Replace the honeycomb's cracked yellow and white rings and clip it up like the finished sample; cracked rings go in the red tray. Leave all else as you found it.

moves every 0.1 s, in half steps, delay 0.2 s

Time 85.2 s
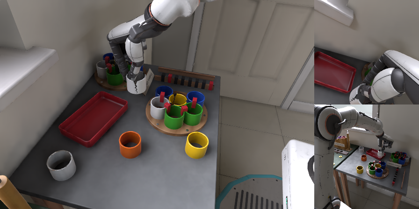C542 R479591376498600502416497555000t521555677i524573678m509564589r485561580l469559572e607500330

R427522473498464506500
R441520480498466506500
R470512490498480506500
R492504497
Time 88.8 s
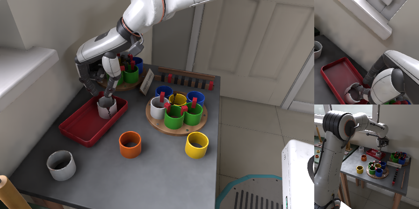C542 R470598371496600501400496505003t521548676i522585678m509562605r486557594l470556584e597504337

R564486509496464499500
R566490510497464497500
R567490508499464497500
R567494508499462497500
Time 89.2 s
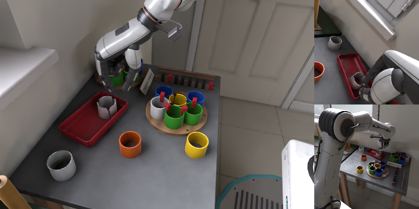C542 R483595373496600500403496478003t521548676i522585678m509562606r486557594l470556584e604502338

R567494508498462495500
R569498509498464495500
R567498508499464496500
R567500508499464496500
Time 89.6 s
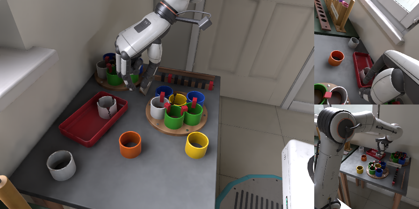C542 R499593375497600499414497449003t521548676i522585678m509562606r486557594l470556584e607501340

R569502509499462496500
R569502509499462496500
R567500508498464493500
R567500508498464493500
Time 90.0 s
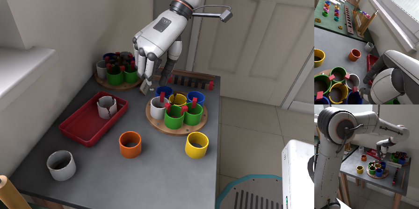C542 R511594377497600500429498429003t521548676i522585678m509562606r486557594l470556584e609501342

R565502508499462496500
R554512508499462496500
R539522505499466496500
R520518503500480494500
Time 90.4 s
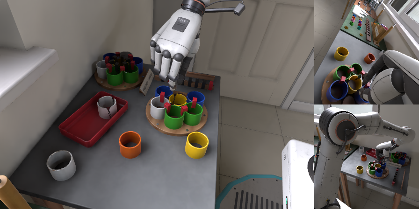C542 R525595379498600500454499411003t521548676i522585678m509562606r486557594l470556584e610501344

R508506501499492496500
R503500499
hold
hold
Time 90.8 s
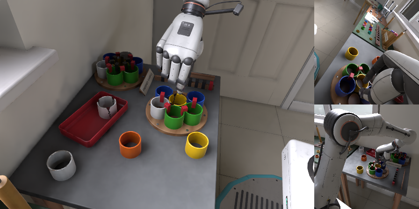C542 R527597379500600499460499408003t521548676i522585678m509562606r486557594l470556584e608502345

hold
R498512499
R496524501
R496534501
R500534500
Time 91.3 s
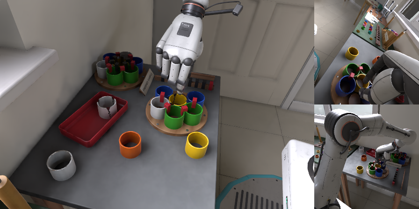C542 R526599379500600499460500408003t521548676i522585678m509562606r486557594l470556584e607503346

R503530499
R503524499502500501500
R503518499
R501510498
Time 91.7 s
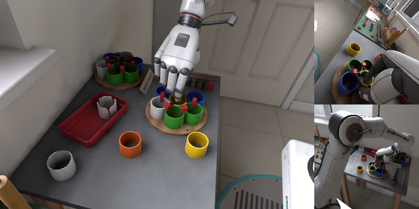C542 R526606379501600499460500408003t521548676i522585678m509562606r486557594l470556584e605504348

R500502500
hold
Rt500502501i501496500
Rt500504500i501494500
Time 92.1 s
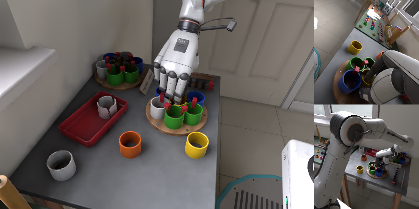C542 R526608379501600500460500408003t521548676i522585678m509562606r486557594l470556584e605504348

Rt500505500i501494500
Rt500506500i501494500
Ri501494500
Rt500504500
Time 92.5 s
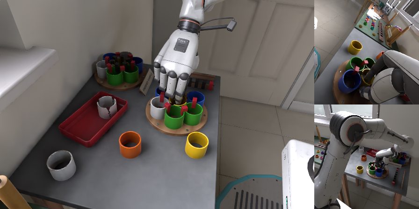C542 R526608379500600500460500408000t521553677i523578679m509562606r486557594l470556584e605504348

Rt500501499i500497499
Rt501507498i501492497m500500499r500501498l500500499
Rt501513495i502487495m500499495r500500496l501500496
R502490501t502520493i502486494r500500496
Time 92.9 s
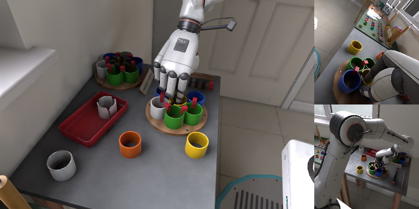C542 R526608379500600500460500408000t521553677i524573678m509562605r486557593l470556584e605504348

R502478501m500500495r500500496l501501496
R502458501t502518494i502488495m500500495r500500496l501501496
R502444501500502500500r500500496
R502436501498510499500m500500496r500501496l501501497
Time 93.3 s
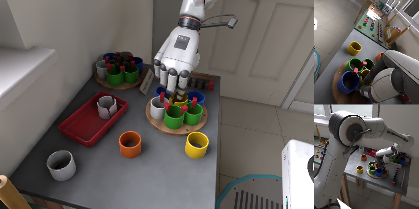C542 R526603379500600500460500408000t521553677i524571678m509561599r486557588l470556579e606503347

R499434497498518499500m500500496r500501496l500501497
R486450493497526501500
R467470486497532501500i502489496m500500496r500501496l500501497
R448488480497536501500
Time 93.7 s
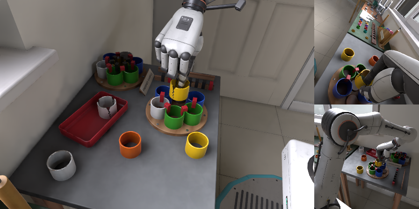C542 R524590378500600499449499414000t521553677i524571678m509561594r486558584l470558575e610501343

R435496473499536504500m500501497r499501497l500501498
R429500472499536504500
R429500472499536504500t503519494m500502498r499502499l500501499
R428500471498536506500
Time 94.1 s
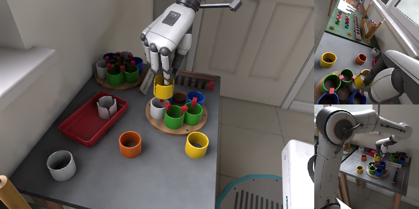C542 R511589373500600497428498431000t521553677i524571678m509562590r486558580l469559573e610500340

R428498471500536506500
R428500471500536506500r500502499
R428500471500536506500
R429504472502536507500
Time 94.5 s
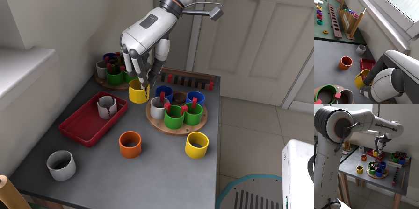C542 R493589366497600496411496455000t521553677i524571678m509564589r486561580l469560572e608500338

R429506472502536507500
R429508472501538509500
R429512472502538507500
R430516470502536507500
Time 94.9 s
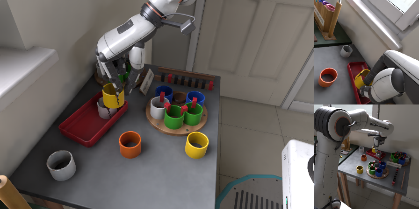C542 R479591361494600497403494478000t521553677i524571678m509564589r486561579l469560572e605501335

R434518471502536507500
R452516475502534507500
R467514478502532505500
R482508485502522505500
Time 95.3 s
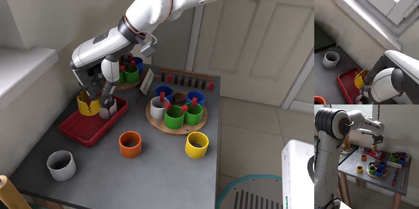C542 R466595356492600498400492505000t521553677i524571678m509564589r486561579l469560572e599503332

hold
Rt503520493i501490496
hold
hold
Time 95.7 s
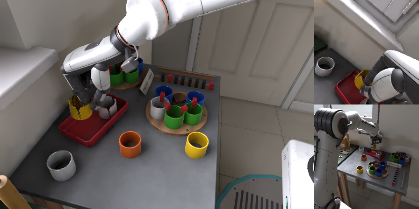C542 R463596354490599500402490514000t521553677i524571678m509564589r486561579l469560572e598503331

R502512501499500491500
R500530500495500477500
R489548502494500479500
R477554507
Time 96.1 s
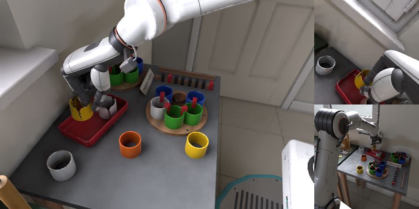C542 R463600354500600498401500514000t521554677i524571678m509564589r486561579l469560572e594505332

R483544507
R495528502
R502514501
R502508501500500500500t503517494i501492497
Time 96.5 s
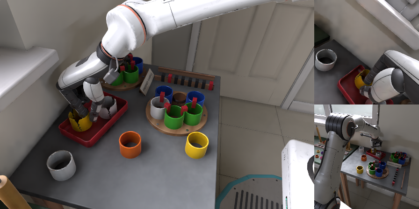C542 R460609355502600498401502514000t521554677i524571678m509564589r486561579l469560572e587509333

R502502501t501507498i500497499
Rt500499500i500501500
Rt500499500i500502501
Rt500499500
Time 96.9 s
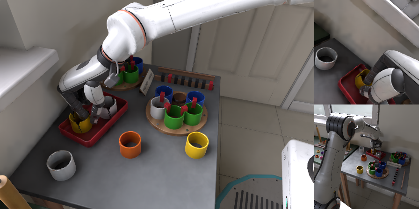C542 R460610355502600498401502514000t521552677i524571678m509564589r486561579l469560572e587509334

Rt500500499i499504501
Rt501497499i499506501m500500501r500500501l500500501
Rt501492499i497519501m500499507r500500504l500499502
Rt501491500i497523501m500499508r500499506l501497507
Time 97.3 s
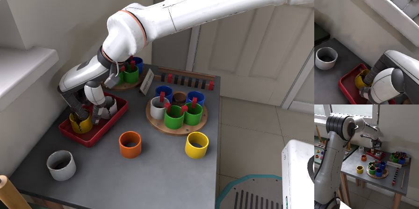C542 R460610355502600498401502514000t521550677i524572678m509564589r486561580l469560572e587510334

Rt500496500i498515500m500500508r500497510l502495507
Rt499502500i500500498m499501506l501498507
Rt500505500i501493499m499501505r500500504l500500504
R500496500t500505500r500500503l500501504
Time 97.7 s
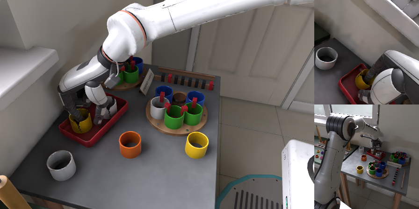C542 R460610355502600498401502514010t521544676i522589678m509563600r486558590l470555581e587510334

R500488500m500500503
R502478501
R515458499500508500500m500499502r500499502
R529442495502518501500m500499502
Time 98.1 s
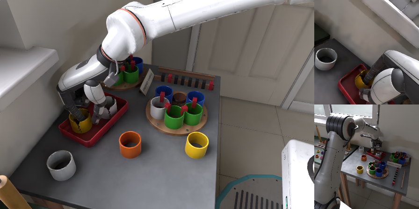C542 R460608354502600498401502514005t522548677i522585678m509563603r486558592l469556584e587509333

R536448493502528501500
R539466492500534500500
R561478489501538498500
R592478485503540499500
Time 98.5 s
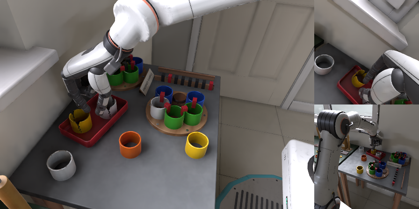C542 R466598353500600497405501533004t522548676i522585678m509562605r486557594l469556584e596504330

R610478481503538499500l501499501
R612484481503538499500
R612490481503538497500
R613496479501538496500
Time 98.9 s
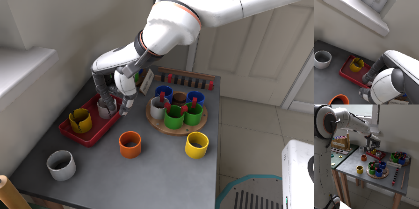C542 R488594350498600498419500559004t522548676i522585678m509562605r486557594l470555585e615497324

R615498480501538496500
R614500482501538496500
R612502481500538494500
R610506481500540494500
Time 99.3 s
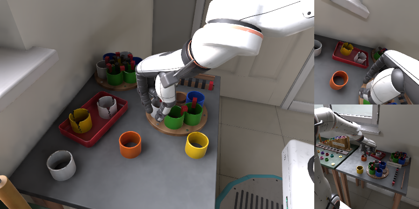C542 R512594346497600499439499580004t522548676i522585678m509562605r486557594l470555585e635495322

R587524486502540494500
R560544491501538496500
R529540495499524496500
R511518498499510496500
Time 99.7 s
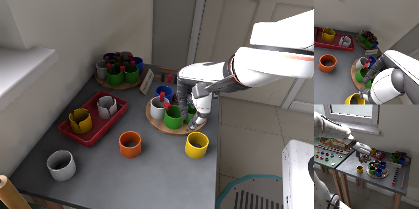C542 R531600343498600500467499595004t522548676i522585678m509562605r486557594l470555585e643496323

R502502501499502496500
R502500501
hold
hold
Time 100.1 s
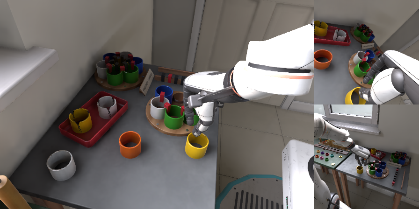C542 R532601342500600500469500595004t522548676i522585678m509562605r486557594l470555585e641495322

R502518501
R504538501
R504542501
R502534501
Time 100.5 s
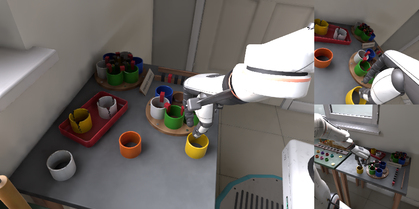C542 R532605342500600500469500595004t522548676i522585678m509562605r486557594l470555585e639495322

R502524501
R502514501
R502506501
hold
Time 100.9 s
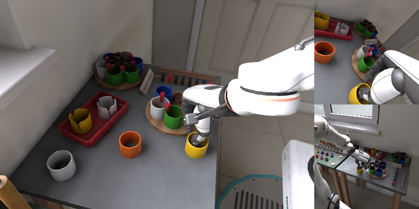C542 R532611342500600500469500595004t522548676i522585678m509562605r486557594l470555585e636495322

hold
Rt500502500i500497500
Rt500505500i501495500
hold
Rt500504500i501495500
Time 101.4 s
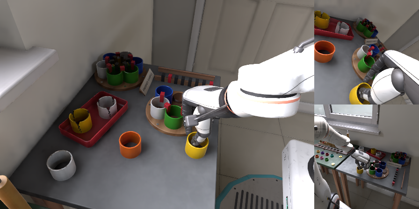C542 R532611342500600500469500595001t522550677i523582678m509562605r486557594l470555585e636495322

Rt500504500i500495500
Rt500504500i500495500
Rt499504500i500495500
Rt500502499i501497499
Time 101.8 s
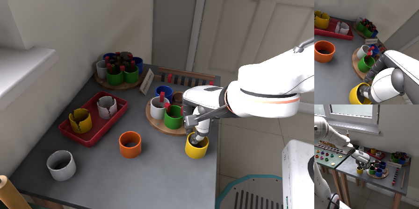C542 R532611342500600500469500595000t522555677i523577679m509562605r486557594l470555585e636495322

Rt501508497i502491496m500500498r500500497l500501497
Rt502513495i503485494m500500495r500500496l501500496
Rt502517494i502486494r500500496l501501496
Rt502516495i502485494m500500495r500500496l501501496
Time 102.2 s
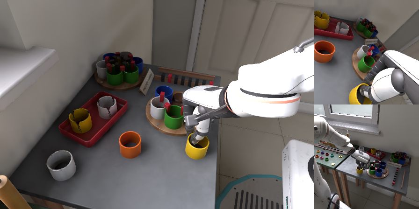C542 R532611342500600500469500595000t522556676i524574678m509562602r486557591l470556582e636495322

Rm500500496r500500496l501501496
R499488502m500500496r500500496
R500478500m500500496r500501496l500501497
R502462501m500500496r499501496l500501497
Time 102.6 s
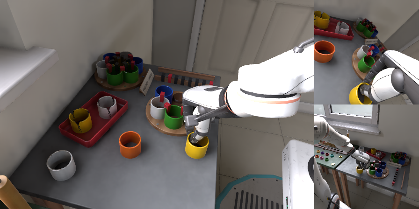C542 R532609343500600500469500595000t521557676i523575678m509562596r486557586l471557578e637495322

R502450501m500500496r499501496l500501497
R500438500500506500500m500500496r499501496l500501497
R499438502500514500500
R499440510502522501500m500501497r500502498l500501498
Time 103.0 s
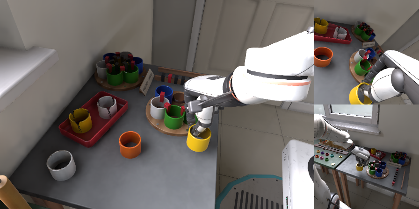C542 R532598342499600500472499596000t521557676i523575678m509563591r486558581l469558574e641495322

R496448524502526501500
R489468549503528499500
R485488575503528499500r499502499
R483498587503528499500
